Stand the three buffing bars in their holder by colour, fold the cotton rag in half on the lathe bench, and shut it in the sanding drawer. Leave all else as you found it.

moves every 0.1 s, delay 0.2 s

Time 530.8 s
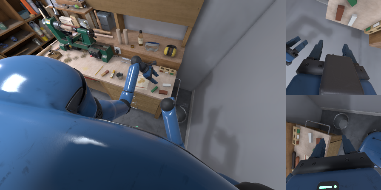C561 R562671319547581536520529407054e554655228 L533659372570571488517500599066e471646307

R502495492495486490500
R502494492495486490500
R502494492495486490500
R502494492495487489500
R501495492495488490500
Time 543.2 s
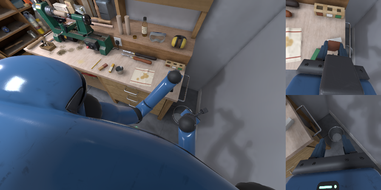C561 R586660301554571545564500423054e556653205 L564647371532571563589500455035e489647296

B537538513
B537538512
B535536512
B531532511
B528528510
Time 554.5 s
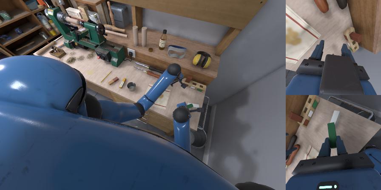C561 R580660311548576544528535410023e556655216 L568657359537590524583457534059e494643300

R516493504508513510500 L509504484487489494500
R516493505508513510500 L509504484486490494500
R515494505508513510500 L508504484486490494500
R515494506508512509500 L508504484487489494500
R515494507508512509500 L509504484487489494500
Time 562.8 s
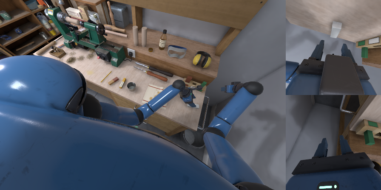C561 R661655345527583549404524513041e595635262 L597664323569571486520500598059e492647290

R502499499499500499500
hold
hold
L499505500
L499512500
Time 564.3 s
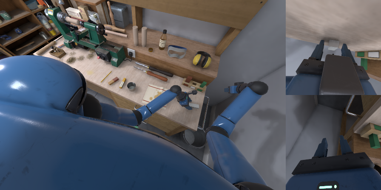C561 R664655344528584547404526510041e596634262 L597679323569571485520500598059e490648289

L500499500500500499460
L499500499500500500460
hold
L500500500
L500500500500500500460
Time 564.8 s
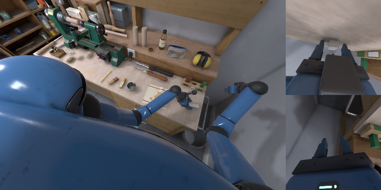C561 R664655344528584547404526510041e596634262 L597679323569571486520500598043e489648289

L500500500500500500465
hold
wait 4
R499500500499498500500 L500494500
R499500500498496500500 L500488500
R499500500497493500500 L500481500501500500500
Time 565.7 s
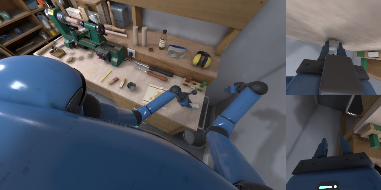C561 R664655344528584547404526510041e596634262 L597679323569571486520500598029e489648289

R499500499495489500500 L500476501502501501500
R499500499493486499500 L502476503505504501500
R498500499492485499500 L503479506508506502500
R498501498492484499500 L503485508510507503500
R499500498492484499500 L503491509512509504500
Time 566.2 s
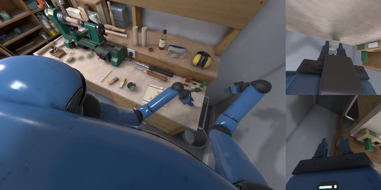C561 R664655344520588544404527489041e600630265 L597668324568572487524494597029e493646291

R498501498491484499500 L503495509514510505500
R498500499492484499500 L503494510515510505500
R499500498492484500500 L503494510514510504500
R499500498491484500500 L503495510514510505500
R499500498492484499500 L503495510514510505500
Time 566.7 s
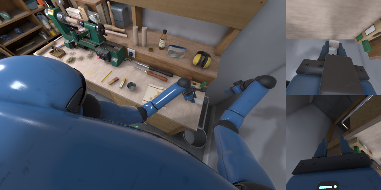C561 R663656343509594534413524456041e604624269 L599664330560580495542474587029e500642294

R499500498492484499500 L503495510514510505500
R498500498492484499500 L503494511514510505500
R499499498492484499500 L503494511514510506500
R499500497492484499500 L504494510513510506500
R499499498492484499500 L504495510513510506500
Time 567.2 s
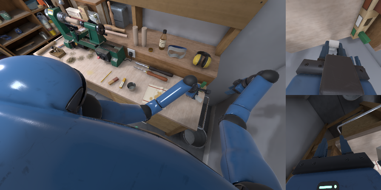C561 R662656342502598520432516429041e607616275 L601661336551585507561458567029e506639295

R499499498492484499500 L503494510514511506500
R499499498492485499500 L503494510514511506500
R500500498493487499500 L503494511513510506500
R500499498495490499500 L503494511513510506500
R500499499497493500500 L503494510513510506500
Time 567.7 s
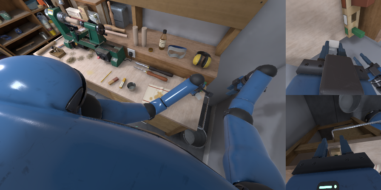C561 R662656341499600504458503409041e609608280 L603658342543588521579452539029e511635296

R500500500498496500500 L504493510513510507500
L504493511513511507500
L504494510513511507500
L503493510513510507500
L503494510513510507500
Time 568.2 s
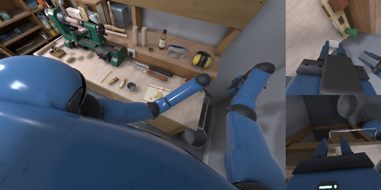C561 R662657341499600500465500406041e609606281 L605656348538586533589456512029e515632296

R500499499 L504493511513510507500
L504493510513510508500
L504493510513510508500
L504493510512510508500
L504493510512510508500
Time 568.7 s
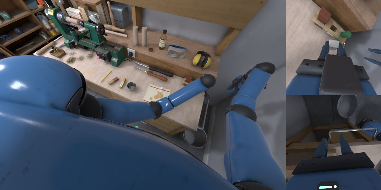C561 R662656340500600500465500406041e609606281 L607652353533582547594470485029e518629295

L504493511512510508500
L504494511512510508500
L505496512511509507500
L506501514509507506500
L507505517507505504500
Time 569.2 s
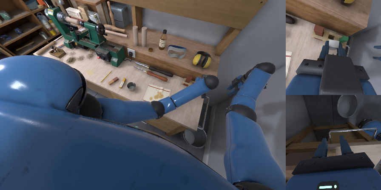C561 R662656340500600500465500406041e609606281 L610649360531574559592491462029e521627295

L508508518504503502500
L508510517
L506508512500501500500
L504506507
L502502503
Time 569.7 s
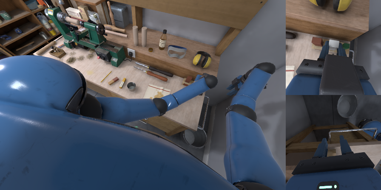C561 R662656340500600500465500406041e609606281 L614653369531571563590500456029e524622299

L500500501
hold
hold
hold
L499502499
L499504499
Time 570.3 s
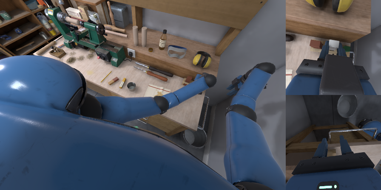C561 R662656340500600500465500406041e609606281 L615654370532571563589500455029e524621300

L499505499
L499505499
L500505500
L500505500
L500504500
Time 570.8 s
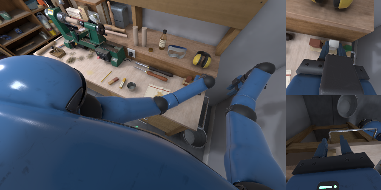C561 R662656340500600500465500406041e610606281 L614658370532571563589500455029e524622299

L499505499
L500505499500499500500
L500505499
L500504499
L499505500
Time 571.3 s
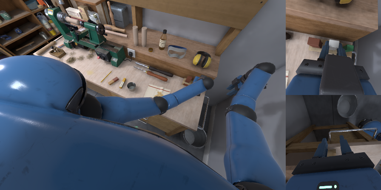C561 R662656340500600500465500406041e609606281 L615661370531571563590500456029e524622299

L499505500
L499505500
L500505499
L500505499
L500503499
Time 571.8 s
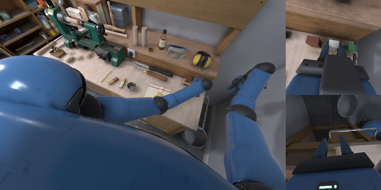C561 R662656340500600500465500406041e609606281 L614664370531571563590500456029e524622299

hold
hold
L499501500500500501515
hold
hold
hold
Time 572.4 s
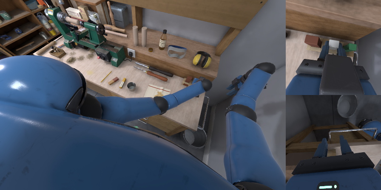C561 R662656340500600500465500406041e609606281 L615664370531571564590500456029e524622299

hold
L500499500
L500497498
L499493496
L496488493
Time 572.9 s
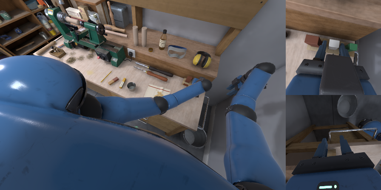C561 R662656340500600500465500406041e609606281 L614665370531571564590501456044e524622299

L494482490
L493478488499502500500
L492477488499504502500
L492481490499506504500
L492487494498509505500
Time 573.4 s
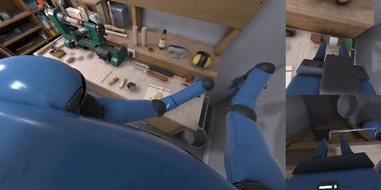C561 R662656340499600500465500406041e610606281 L611654364532572561588502452044e520627297

L492494498497512507500
L492499501497514508500
L492500502497514508497
L492501502497514509500
L491501502496515509500
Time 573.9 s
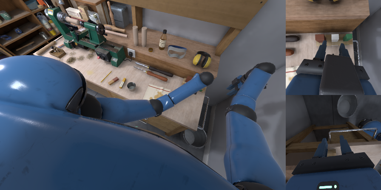C561 R662656340500600500465500406041e610606281 L607652363535579551575509434044e518628299

L491501502496515509500
L491500502497515508500
L492500502496515508500
L491500503496514509500
L491501502497514509500
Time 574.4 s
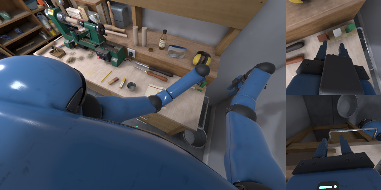C561 R662656340500600500465500406041e610606281 L602652365534587535551514415041e517626305

L491501502497515508500
L490500502496515508500
L490500502496515509500
L490500502497514509500
L490501502497514508500
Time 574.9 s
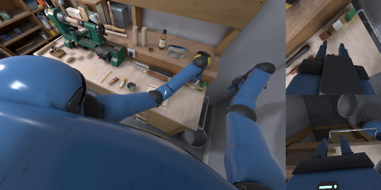C561 R662656340500600500465500406041e610606281 L597653366525595519519514403041e519621310

L490500503496515508500
L490500503496515509500
L490499502497515509500
L490500502497515508500
L490500503497514508500
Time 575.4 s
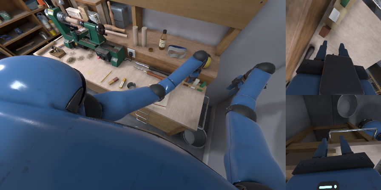C561 R662656340500600500465500406041e610606281 L592653367514599508492509401041e521614316

L490499503497513508500
L491499502497512507500
L493500502498509506500
L495500501499506504500
L497500500499504502500
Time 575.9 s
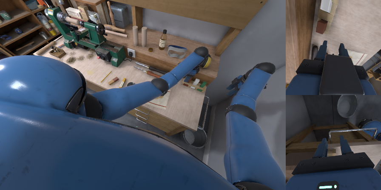C561 R662656340500600500465500406041e609606281 L587653369502600501468501405041e523606320

L499499500
hold
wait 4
L500499499
hold
hold
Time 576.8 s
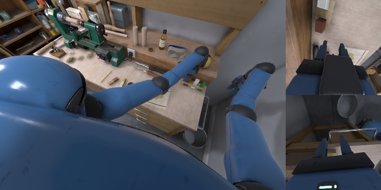C561 R662656340500600500465500406041e610606281 L586653369500600500465500406041e524605320

hold
L500500500 B495503500
B485509500
B473515501
B463521502
B455526502
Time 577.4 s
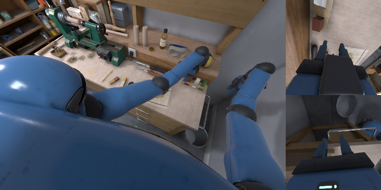C561 R661658340499600500465499406041e607606279 L585654368499600499465499406041e522605318

B449530502
B448530502
B448530502
B451528501
B456526501
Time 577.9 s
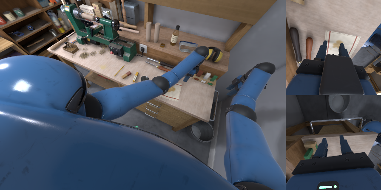C561 R662656341500600500465500406041e610606281 L586653369500600500465500406041e524605320

B464521501
B473515501
B485509501
hold
hold
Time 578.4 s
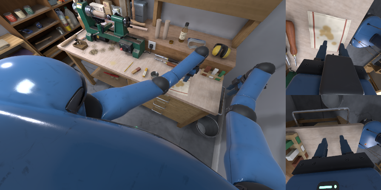C561 R663655341500600501465501406041e611606282 L587652369500600500465500406041e525605321

hold
hold
hold
hold
hold
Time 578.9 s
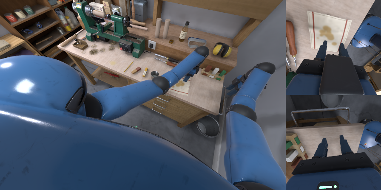C561 R662657340499600500465500406041e609606281 L586653369500600500465500406041e524605320

hold
hold
hold
R494500502 L495502503
R486501506 L489505507
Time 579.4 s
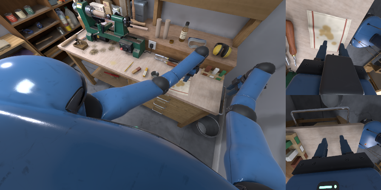C561 R662657340499600500465500406041e609606281 L586653369500600500465500406041e523605320

R477503511 L481511513
R469505515 L474516519
R460507520 L468520523
R454508523 L465521525
R453507523 L469519522
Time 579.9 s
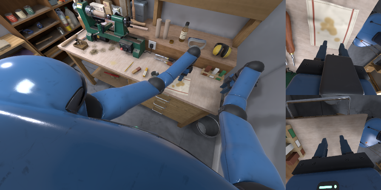C561 R645659349500600500465500406041e601612283 L573661378500600500465500406041e517611323

R453508522 L476515517
R453508523 L485509510
R453508523500500500500 L492505505
R453508523
R454508523 L499500501
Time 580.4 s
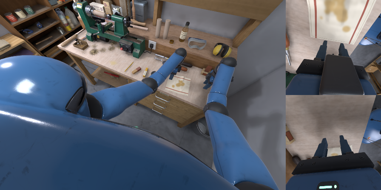C561 R622663361500600500465500406041e588615289 L564667385500600500464500407041e510615326

R458506521
R464505517
R475504512
R485502508
R493501503
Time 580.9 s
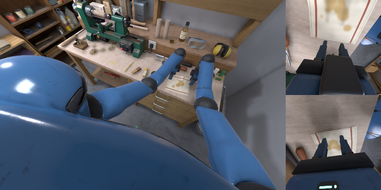C561 R602667371500600500465500406041e578613294 L564668385500600500465500406041e511615326

hold
hold
R500499500
hold
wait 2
R500499500 L499499500
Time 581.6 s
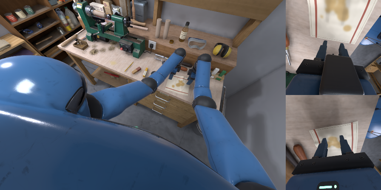C561 R600667372500600500465500406041e577612295 L563667386500600500465500406041e510615326

hold
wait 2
R501506498 L501506498
R502513497 L503513497
R504522497 L505522497
R504527497 L505527497
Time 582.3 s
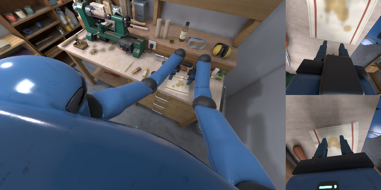C561 R600670371500600500465500406041e578613294 L564670385500600500465500406041e511615326

R503525498 L504525497
R501519499 L502519498
R500511500 L500512499
R500505500 L500506500
R500502500500500500497 L500502500500500500497
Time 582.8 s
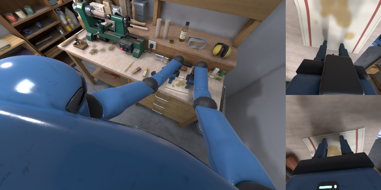C561 R601682370500600500465500406041e578612294 L565682384500600500465500406041e512614326

R500502500500500500496
R500502500500500500509
R500502500500500500490 L500502500500500500490
hold
R500502500500500500490 L500502499500500500490
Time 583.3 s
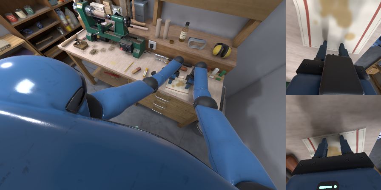C561 R602682371500600500465500406037e579612295 L566682384500600500465500406031e512614326

R500502500500500500490 L500502500500500500490
R500502500500500500490 L499502500500500500490
R500502500500500500490 L499502500500500500490
R500502500500500500490 L500502500500500500494
R500502500500500500490 L500502500499500500494
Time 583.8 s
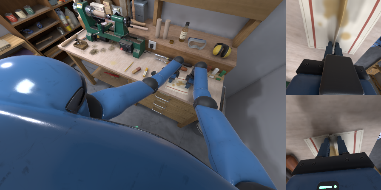C561 R602682371500600500465500406019e578612295 L566682384500600501465501406012e512614326

R500502500500500500491 L500502500499500500494
R500502500500500501491 L500502500500500500500
R500502499500500501491
R500502500500500500494
hold
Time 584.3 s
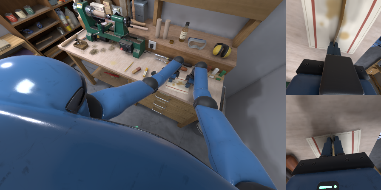C561 R602682371500600500465500406008e579612295 L566682384500600500465500406003e512614326

hold
hold
hold
R500502500499500500495
hold
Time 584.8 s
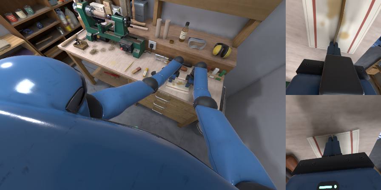C561 R602682371500600500465500406004e579612295 L566682384500600500465500406003e512614326

hold
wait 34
R501496503501500500500 L501496503501500500500
R502489507503500500500 L502489507502500499500
R504477512504500499500 L505478513504500498500
R506468516505500498500 L506468517506500498500
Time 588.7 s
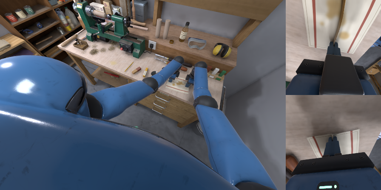C561 R602681371500600501465501406002e579611295 L566681385500600501465501406003e512614326

R507462520507500497500 L507462519506500498500
R508463520507500497500 L507463519507500497500
R506470517508500497500 L506470516508500497500
R504481511509500497500 L504481511509500497500
R500499501511500496500 L501498502511500496500
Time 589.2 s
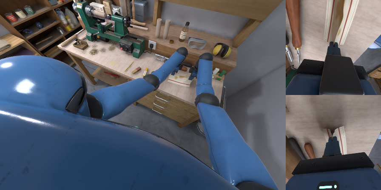C561 R606662382505599514465515407002e579607297 L570662395505599514465515407003e513610328

R498512492513500495500 L497512492513500495500
R494520484514500495500 L494520484513500495500
R492522480514500495500 L492522480513500495500
R492522479513500495500 L492522479513500495500
R492520478512500495500 L492520478513500496500
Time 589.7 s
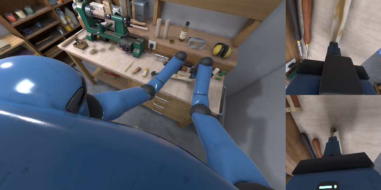C561 R604666378513593534467537413002e574630281 L568666392513593534467536413003e504630314

R492517479511500495500 L492517479512500496500
R492515480510500496500 L493515480510500496500
R493513481510500497500 L493512481509500496500
R494511482509500497500 L493510483508500497500
R495508487506500497500 L495508487506500498500
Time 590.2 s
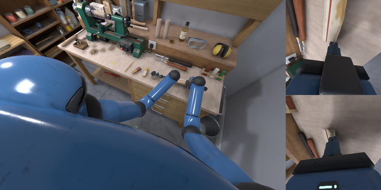C561 R600676367520582553471557423002e567646259 L564676381520582553471557423003e492645297

R497505492504500498500 L497505492504500499500
L499503497502500499500
R500501499
hold
hold
